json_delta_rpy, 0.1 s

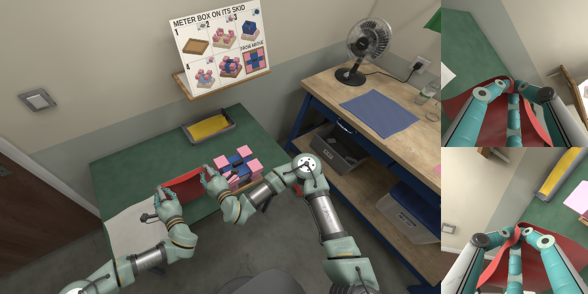R 634 -94 241, 98 0 -20, -20 -1 -98, 0, tips 0 -9 148, 5 6 148, -6 5 149. L 634 101 248, 98 0 -20, 20 0 98, 2, tips 0 7 148, 7 -6 148, -8 -7 149. Base. Camera 223 69 993, 51 -29 -81, -50 -87 0

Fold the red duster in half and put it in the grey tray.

{"right": {"position": {"x": 4.1, "y": -0.2, "z": 4.4}, "rotation": {"roll": 0.3, "pitch": -0.7, "yaw": 0.0}}, "left": {"position": {"x": 4.4, "y": 0.7, "z": 5.2}, "rotation": {"roll": -0.1, "pitch": -0.7, "yaw": 0.1}, "grip": 0.00}}
